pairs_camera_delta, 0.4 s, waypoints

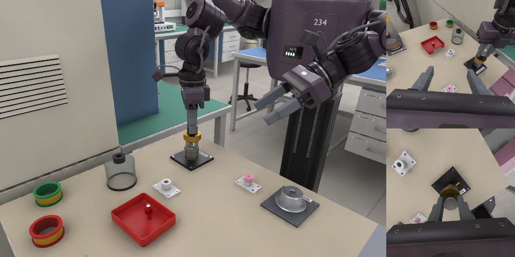R -3 -5 765, 0 90 43, -13 -43 89, 28. L 155 -38 607, -81 55 21, -6 -44 89, 70. Base. Camera 437, 1 -90 -44

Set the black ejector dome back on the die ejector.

R: position x=+0 y=+9 z=+4 grip=-13 | L: position x=+0 y=+0 z=+0 rotation rx=+0.0 ry=-0.8 rz=-0.5 | base forward=+0 left=-1 turn_left=+0.0
